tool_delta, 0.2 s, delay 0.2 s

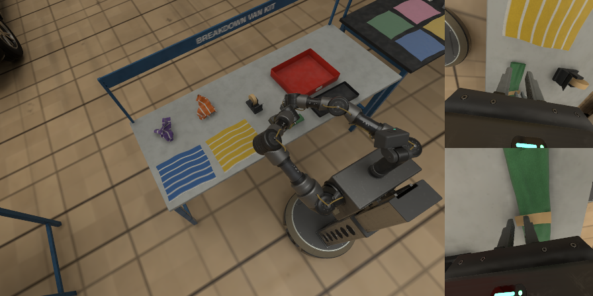R 313 1378 895, 0 100 0, 50 0 -87, 20. L 201 1266 746, -13 97 23, -48 -26 84, 28. Base. Camera 1407, -8 89 45, 100 9 0

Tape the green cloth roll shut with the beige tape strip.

R501513495501500500500 L500500500 B500500500
